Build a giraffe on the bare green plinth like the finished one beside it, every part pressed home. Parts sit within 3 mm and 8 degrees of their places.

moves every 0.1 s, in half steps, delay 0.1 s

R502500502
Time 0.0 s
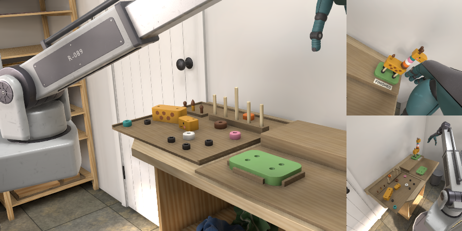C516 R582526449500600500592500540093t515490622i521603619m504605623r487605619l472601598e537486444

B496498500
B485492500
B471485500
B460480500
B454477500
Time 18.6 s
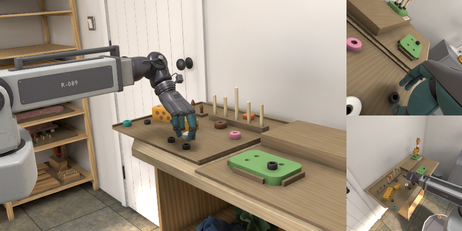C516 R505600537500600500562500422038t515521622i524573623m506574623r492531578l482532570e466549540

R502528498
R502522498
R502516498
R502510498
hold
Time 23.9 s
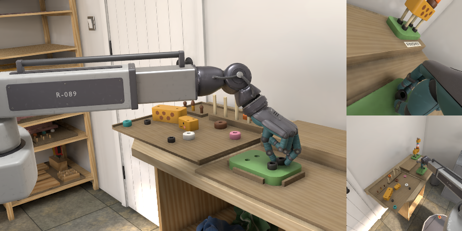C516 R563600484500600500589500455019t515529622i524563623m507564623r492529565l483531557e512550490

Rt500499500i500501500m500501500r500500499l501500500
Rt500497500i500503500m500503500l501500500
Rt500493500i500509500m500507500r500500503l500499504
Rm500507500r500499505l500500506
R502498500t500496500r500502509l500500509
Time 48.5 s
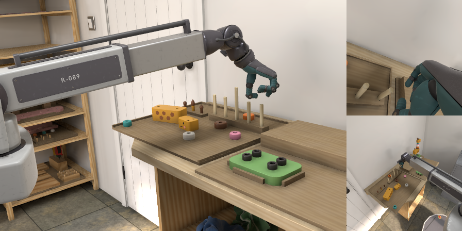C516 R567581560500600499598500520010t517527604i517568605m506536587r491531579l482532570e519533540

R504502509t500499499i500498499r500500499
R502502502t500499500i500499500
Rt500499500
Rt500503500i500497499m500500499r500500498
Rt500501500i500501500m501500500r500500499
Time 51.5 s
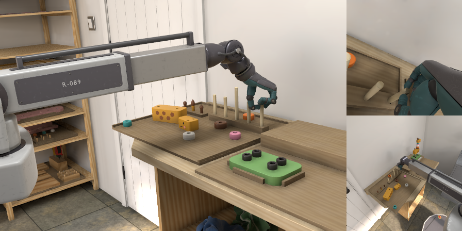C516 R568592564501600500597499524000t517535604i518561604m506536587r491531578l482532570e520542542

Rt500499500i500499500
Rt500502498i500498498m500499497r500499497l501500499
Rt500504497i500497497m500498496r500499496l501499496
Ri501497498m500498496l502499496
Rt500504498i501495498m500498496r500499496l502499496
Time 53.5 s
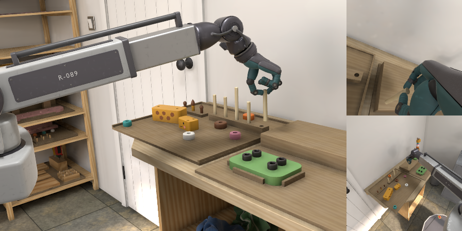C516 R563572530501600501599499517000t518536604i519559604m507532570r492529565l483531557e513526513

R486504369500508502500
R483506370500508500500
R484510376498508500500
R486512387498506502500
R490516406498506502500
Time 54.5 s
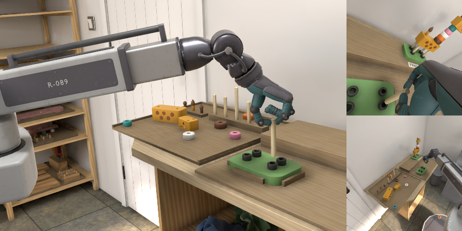C516 R556578478500600500600500507000t518536604i519559604m507532570r492529564l483531557e505532472

hold
R502500500
hold
R500502500
R498506502
R495508503
R497510504
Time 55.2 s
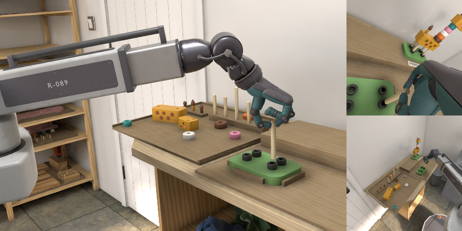C516 R556579477500600500600500506000t518536604i519559604m507532570r492529564l483531557e504532472

R500512502
R502512500
R502510498
R502510500
R502512500
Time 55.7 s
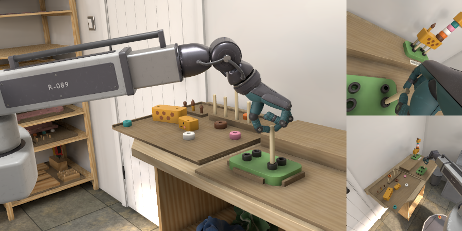C516 R556582478500600500600500506000t518536604i519559604m507532570r492529564l483531557e504535472

R500512500
R500512500
R500512500
R502512500
R502510500
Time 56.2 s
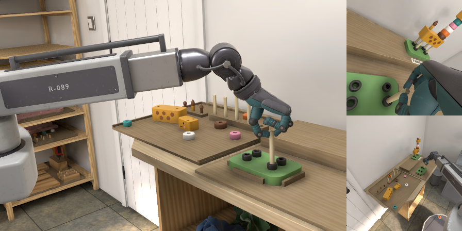C516 R555585478500600500600500506000t518536604i519559604m507532570r492529564l483531557e503537472

R502510500
R502512500
R502510500
R500506500
hold
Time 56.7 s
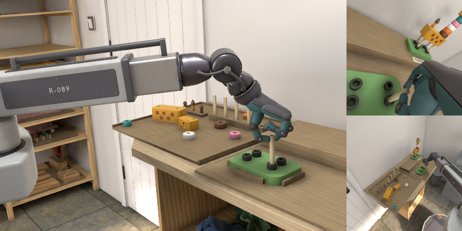C516 R556588478500600500600500506000t518536604i519559604m507532570r492529564l483531557e504540472

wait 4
R502500502
hold
hold
R502502500
R502504500t500501499i500498499r500500499
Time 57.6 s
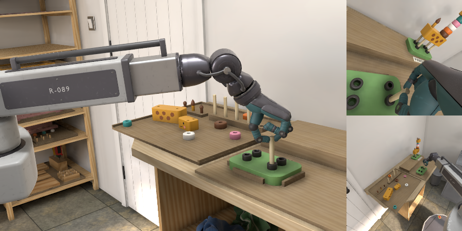C516 R556588478500600500600500506000t518536604i519559604m507532570r492529564l483531557e503540472

Rt500499500i500501500r500500501
Rr499500500
Rt500499500i500501500r500500499
Rt500499500r500500499
Rt500497501i500502501
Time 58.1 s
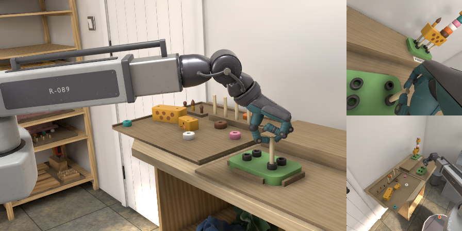C516 R556589478500600500600500506000t518535604i519560604m507532570r492529565l483531557e504540472

Rt500493501i499506501m500500504r500500502l500500502
R502488502t500495501i499505501m499502509r499501507l500500506
R501474504t500498499r499501505l500499508
R500460518t500500499m499503509l500501508
R503454537500498500500r500501503l500501504
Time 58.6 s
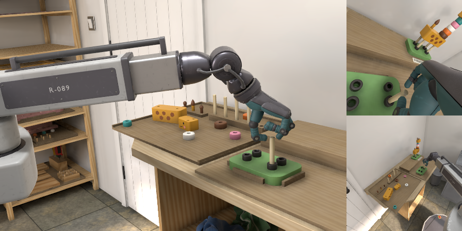C516 R556586478500600500600500506005t518529605i518566605m507534577r492529570l483530562e504538473

R505462568500494500500t500499500m500501503r500501503l500501503
R505476595500492500500m500501503r500501503
R506486611500490500500m500501503r500501503l500501502
R507488616500490500500r500501503l500501502
R507490618500492500500m500501502l500501502
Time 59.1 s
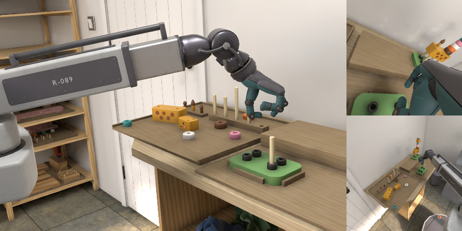C516 R556578498500600500599500512007t518529604i518566605m506536583r492531575l482531566e505531488

R505494617500492500500m500501502r500500502l500501504
R505498617502490500500
R505500617502490500500m500500502l500500502
R507502618502490500500m500500501
R507504616502490500500
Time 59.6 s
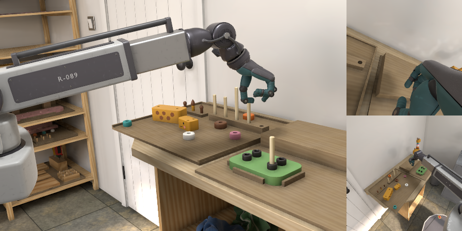C516 R557576530500600499598500520007t518529604i518566605m506537586r492531578l482532570e508529513

R505508615502490500500
R506512613500492500500
R505512605500492498500
R505512595502492498500
R503514574502494500500
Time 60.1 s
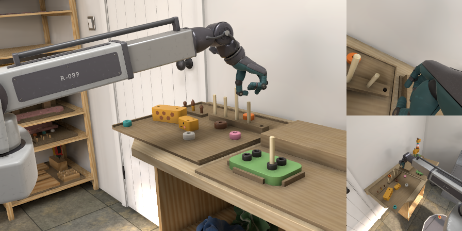C516 R559578561500600499596500528007t518529604i518566605m506536587r492531578l482532570e511531538

R503516556502496500500
R503514535
R502510519500498500500
R501504506500498500500
hold
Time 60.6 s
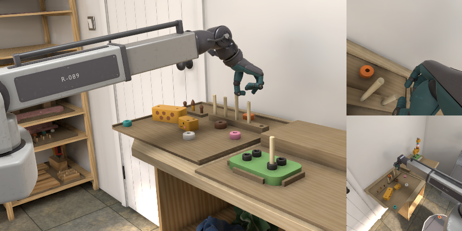C516 R559582575500600499595500531007t518529604i518566605m506536587r492531578l482532570e513534549

hold
hold
hold
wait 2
R502510498
R503522496
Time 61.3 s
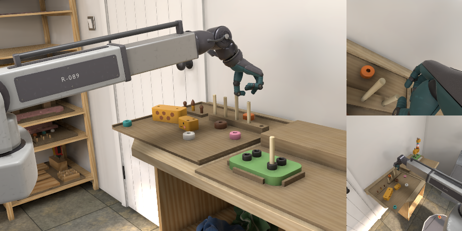C516 R559582575500600499595500532007t518529604i518566605m506536587r492531578l482532570e513534549

R503528496502500500500
R502530498
R502528498
R500524498
R500516498
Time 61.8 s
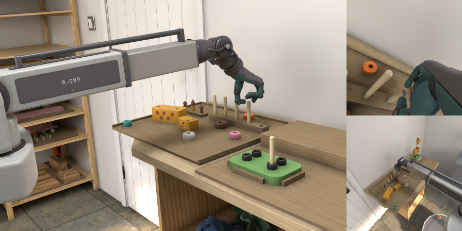C516 R559590574500600500595500532007t518529604i518566605m506536587r492531578l482532570e513540549

R502510500
hold
R500502498
hold
hold
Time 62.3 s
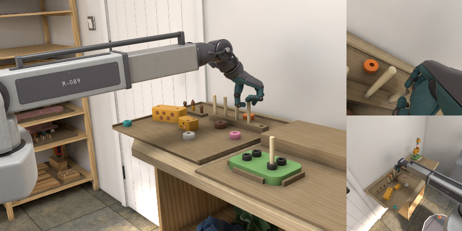C516 R559592574500600500595500532007t518529604i518566605m506536587r492531578l482532570e513542549

R502500500
Rt500502500i500498499
Rt500505500i501495499
hold
Ri501495499
Rt500502500i501495499
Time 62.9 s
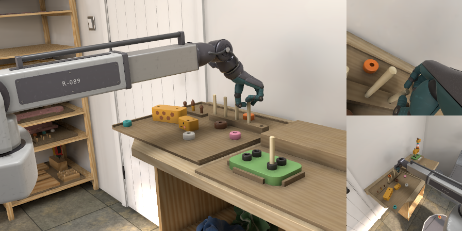C516 R559592575500600500595500532002t518532604i519562604m506536587r492531578l482532570e513542549

Rt500502500
Rt500502500i500496499
Rt500500499i500499499r500500499
Rt500502498i500497498m500499496r500499496l501500497
Rt501503497m500498496l502499496
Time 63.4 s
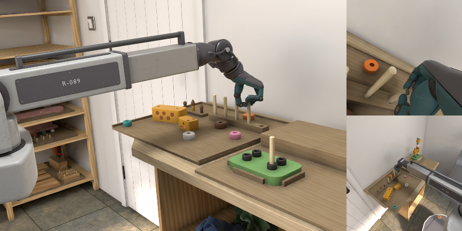C516 R559592575500600500595500532000t518534604i519558604m506536587r492531578l482532570e513542549

Rt501505498i501495498m500498496r500499496
Rm500498496r500499496l502499496
Rt499504498m500498496r500499496l501499496
Ri501495497m500499496r500499496l501499496
Rm500499496r500499496l501499496
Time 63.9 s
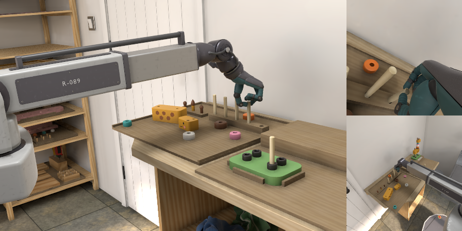C516 R559592575500600500595500532000t518536604i519558604m506534581r492530573l483531564e513542549

R500498500t500503498m500499496r500499496l501500497
R500490500m500499496r500499496
R500478498m500499496r500499496l500500498
R501460494m500499496r500499496l500500498
R503446484500502500500
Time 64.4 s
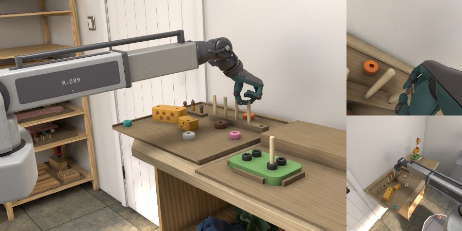C516 R559589575500600500595500532000t518536604i519558604m507532575r492528568l484530559e513541549

R503446454500504500500m500500497r500500497l500501499
R505452424500508500500
R506462399500512500500
R506470387500512500500
R506478381500512502500m500501499r500501498
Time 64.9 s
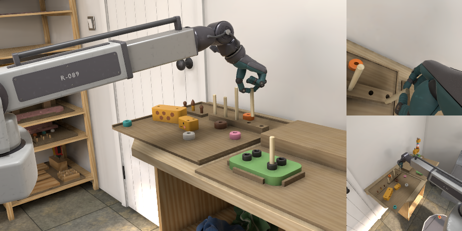C516 R560576560500600500596499526000t518536604i519558604m507532571r492528565l483531557e512530537

R506480379500514502500
R506486379498514500500
R506494381498512500500
R506500381500512500500
R506504379500514500500
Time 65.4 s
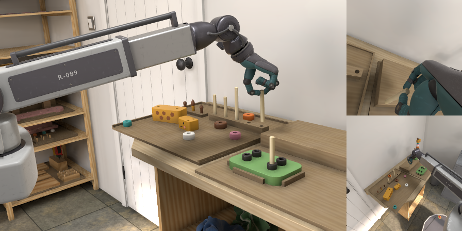C516 R561572528500600501599500515000t518536604i519558604m507533570r492529564l483531557e511526512

R506508379498514502500
R505510383498514502500
R506512391498512500500
R505514403498510500500
R505520425498508500500
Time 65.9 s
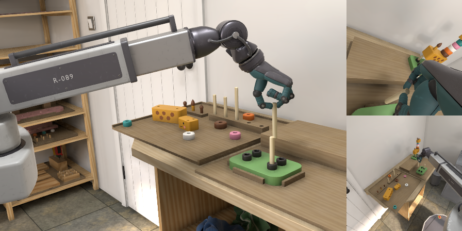C516 R562574496500600501600500503000t518536604i519558604m507533570r492529564l483531557e510528488

R502522447498506500500
R502518470500504500500
R501512484
R501508494
hold
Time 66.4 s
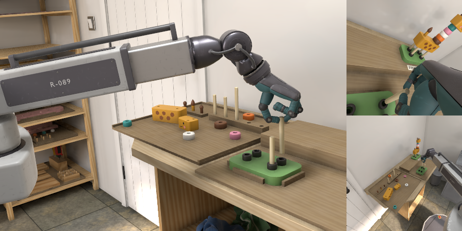C516 R563579483500600501600500498000t518536604i519558604m507533570r492529564l483531557e510532478

hold
hold
R502500500
hold
R502500502
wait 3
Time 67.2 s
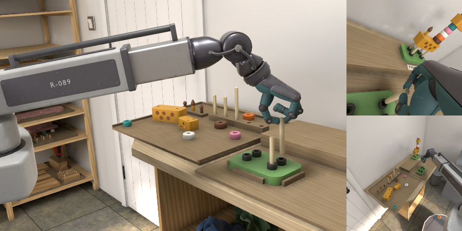C516 R563579483500600501600500498000t518536604i519558604m507533570r492529564l483531557e510532478

R502502500
R500506502
R500510502
R500512502
R502510500
R502510500
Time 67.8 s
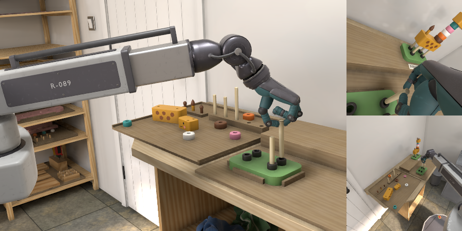C516 R563581483500600501600500498000t518536604i519558604m507533570r492529564l483531557e510534479

R500512500
R500512500
R502512500
R502512500
R502512500
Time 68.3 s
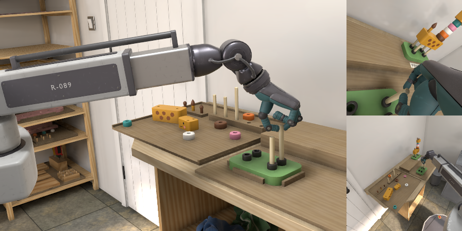C516 R563584483500600501600500498000t518536604i519558604m507533570r492529564l483531557e510536479

R502510500
R500510500
R500512500
R502512500
R502512500
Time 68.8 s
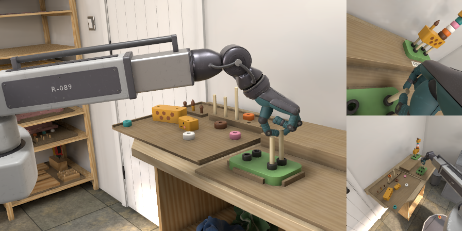C516 R563587483500600501600500498000t518536604i519558604m507533570r492529564l483531557e510539479

R500510500
hold
hold
hold
Rt500501499i500497498
R502502500t500500501i500499500r500500501
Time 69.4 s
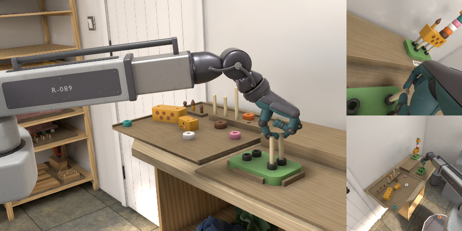C516 R563589483500600501600500498000t518536604i519558604m507533570r492529564l483531557e510540479

Rt500499500i500501500r500500501
Rr500500499
Rt500499500i500501500r500500499
Rt500498500i500501500
Rt500494500i500505501m500500501r500500501
R502498500t500493500i499507501m500501508r499500503l500500502
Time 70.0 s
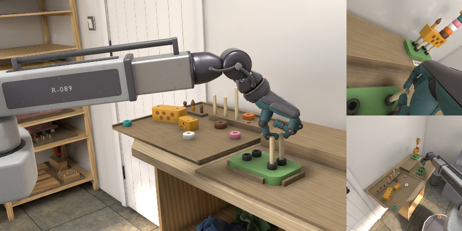C516 R563589483500600501600500498000t518534604i519560604m507533570r493529565l483531557e510540479

R502486500t500496500i499505501m500502509r499501509l499500509
R499472506t500500499i499501500m500502509l499500506
R496460522500498500500t500502500m500502508l500501509
R491452543500496500500t499500500i499500500m500501506r500502505l500502507
R485458575500492500500t500499500i500501500m500501505
